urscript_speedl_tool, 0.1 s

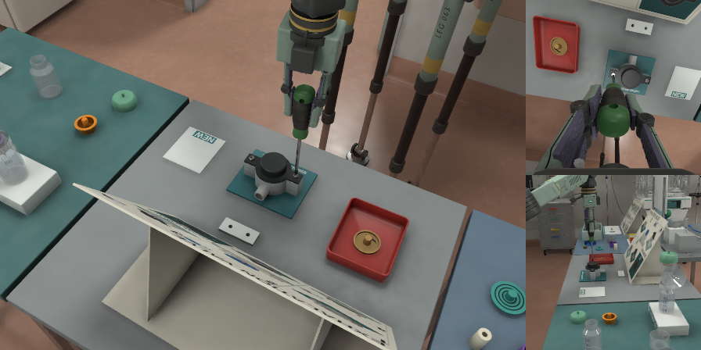R 73 514 559, 0 100 -2, -95 0 31, 31. Camera 734, 1 77 63, 100 -2 0

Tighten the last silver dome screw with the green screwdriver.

speedl(in_tool([-0.006, -0.002, 0.011, -0.02, 0.01, 1.72]), a=5)
rq_move(210)
